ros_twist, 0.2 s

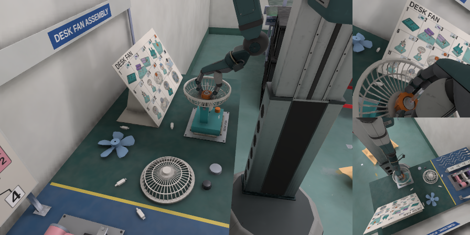R 23 -377 154, 17 -15 -97, -41 -91 7, 32, tips 16 24 124, 21 70 125, 4 72 125. Base. Camera 728 -350 608, -76 -16 -63, -17 98 -4

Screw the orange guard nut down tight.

twist: {linear: {x: -0.007, y: 0.004, z: 0.002}, angular: {x: -0.96, y: -1.00, z: -1.09}}
gripper: {position: 0.017}
thumb: {thumb_x: 0.000, thumb_y: 0.000, thumb_z: 0.000}
index: {index_x: 0.000, index_y: 0.000, index_z: 0.000}
middle: {middle_x: 0.000, middle_y: 0.000, middle_z: 0.000}
cmd_vel: {linear: {x: 0.000, y: 0.000}, angular: {z: 0.00}}
